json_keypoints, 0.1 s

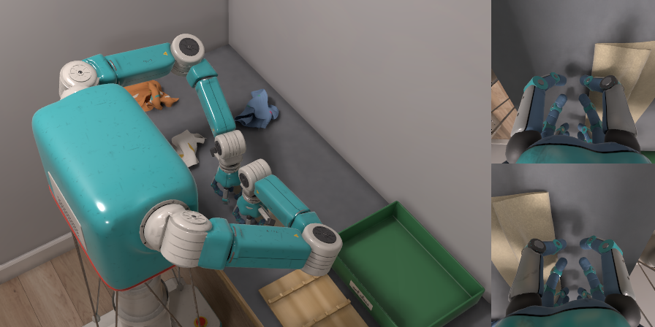R 331 -108 33, -3 1 -100, -69 72 3, 32, tips 0 -23 123, 23 0 123, 0 23 124, -23 0 123. L 333 11 34, -3 -1 -100, 73 69 -3, 32, tips 0 23 123, 22 0 123, 0 -23 123, -22 0 123. Base. Camera -270 -937 1484, 37 53 -76, 83 -55 2
{"right": {"points": [334.0, -109.7, 153.3, 348.4, -126.9, 32.6, 312.6, -89.4, 34.1], "thumb": [0.0, -22.6, 122.8], "index": [22.7, 0.0, 123.1], "middle": [0.0, 22.7, 123.6], "ring": [-22.8, 0.0, 122.9]}, "left": {"points": [336.8, 12.5, 154.0, 352.0, 28.8, 33.2, 314.1, -7.0, 34.9], "thumb": [0.0, 22.7, 123.3], "index": [22.3, 0.0, 123.1], "middle": [0.0, -22.8, 122.9], "ring": [-22.3, 0.0, 123.2]}, "base": [0.0, 0.0, 0.000]}

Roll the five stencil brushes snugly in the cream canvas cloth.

{"right": {"points": [332.3, -109.2, 145.5, 346.6, -126.4, 24.8, 310.9, -88.9, 26.4], "thumb": [0.0, -21.9, 122.8], "index": [22.6, 0.0, 123.1], "middle": [0.0, 22.6, 123.7], "ring": [-22.9, 0.0, 122.9]}, "left": {"points": [334.7, 12.8, 146.7, 349.9, 29.2, 26.0, 311.9, -6.9, 27.6], "thumb": [0.0, 22.1, 122.6], "index": [22.9, 0.0, 123.1], "middle": [0.0, -22.9, 122.8], "ring": [-21.8, 0.0, 123.2]}, "base": [0.2, 0.0, 0.000]}
